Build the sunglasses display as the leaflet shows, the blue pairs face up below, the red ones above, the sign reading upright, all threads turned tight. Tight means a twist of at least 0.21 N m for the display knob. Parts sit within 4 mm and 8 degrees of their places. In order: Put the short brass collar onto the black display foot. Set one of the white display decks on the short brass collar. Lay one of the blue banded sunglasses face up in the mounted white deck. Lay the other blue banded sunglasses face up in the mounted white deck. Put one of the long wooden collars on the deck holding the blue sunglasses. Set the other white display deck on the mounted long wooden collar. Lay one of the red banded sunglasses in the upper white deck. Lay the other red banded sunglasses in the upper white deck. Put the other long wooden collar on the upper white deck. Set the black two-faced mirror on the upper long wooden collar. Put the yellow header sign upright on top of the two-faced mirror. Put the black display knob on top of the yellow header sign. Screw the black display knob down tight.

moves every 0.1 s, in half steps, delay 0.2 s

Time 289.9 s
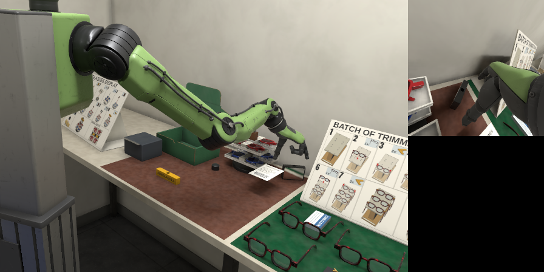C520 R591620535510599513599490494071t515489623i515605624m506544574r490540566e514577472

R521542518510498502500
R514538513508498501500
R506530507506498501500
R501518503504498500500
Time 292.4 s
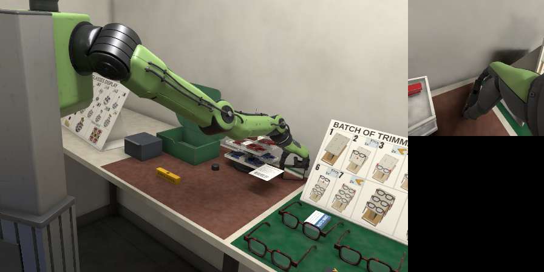C520 R597633541507597524600494496054t515499625i515592625m506544569r490540561e514571483

Rm500500497r500501497
R500494500
R500484500e500486500
R500470500m500501497r500501498e500470500
R498458499e501462498
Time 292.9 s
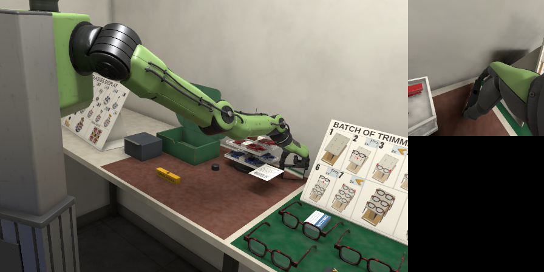C520 R597633541507597524600494496054t515499624i515592625m506544565r490541558e514571483

R498452499e500462496
R498446499e501462494
R498450499e500460496
R500452500e500456500
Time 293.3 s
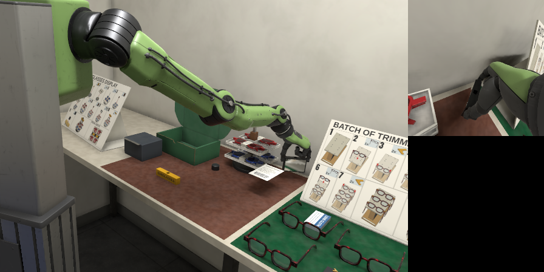C520 R597622541508597524600493495054t515499624i515592625m506545563r490542556e514562482

R500456500e499456502
R500456500e500456500
R498456499e500458500
R498454499e500458500
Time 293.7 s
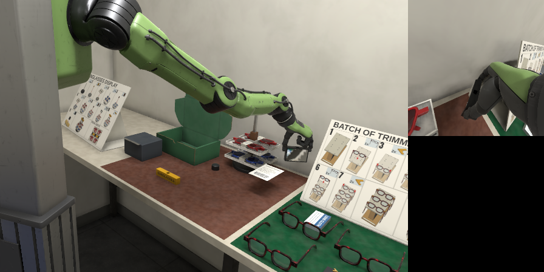C520 R597613541508597524600493495054t515499624i515592625m506545563r490542556e514554482

R500454500e500456500
R500454500e500456500
R500454500e500458500
R498456499e500458500
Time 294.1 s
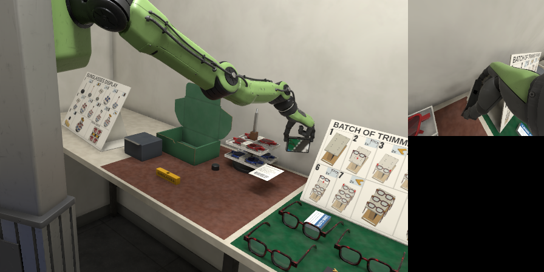C520 R597602541508597524600493495054t515499624i515592625m506545563r490542556e514542482

R498456499e500458500
R498456499e500456500
R500456500e500456500
R500462500e501456503
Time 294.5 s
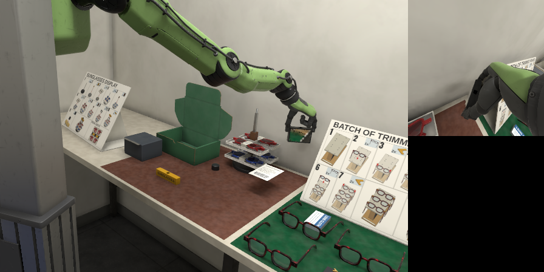C520 R597593541508597524600493495054t515499624i515592625m506545563r490542556e514535482

R500470500e500460504
R498484499e498476504
hold
hold
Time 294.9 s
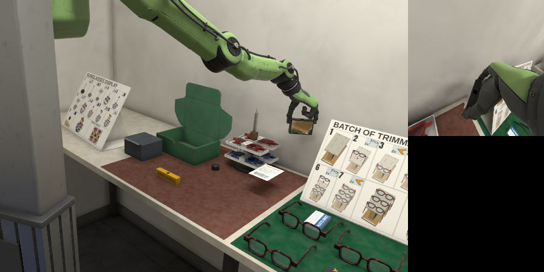C520 R597586541507597524600494496054t515499624i515592625m506545563r490542556e514525483

hold
hold
R503482488499508502500
R505468474496516505500
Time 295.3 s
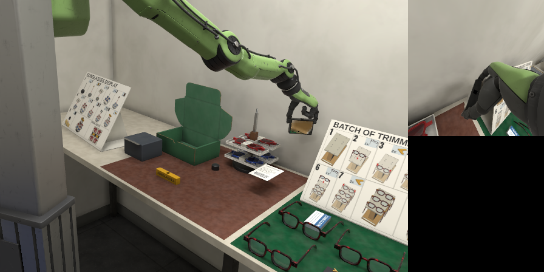C520 R597586541507597524600494496054t515499624i515592625m506545563r490542556e514524483

R504458460495524507500
R501450452495530507500
R497444445493534506500
R492442442494536504500
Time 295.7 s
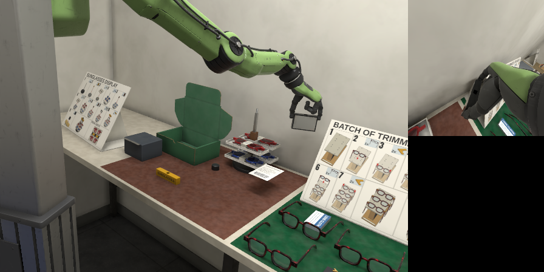C520 R597579535507598520598497481054t515499624i515592625m506545563r490542556e515525479

R489442439495540502500
R489448439497540503500
R496462448499536502500t499523500i502477500r500501500
R502476460500528500500
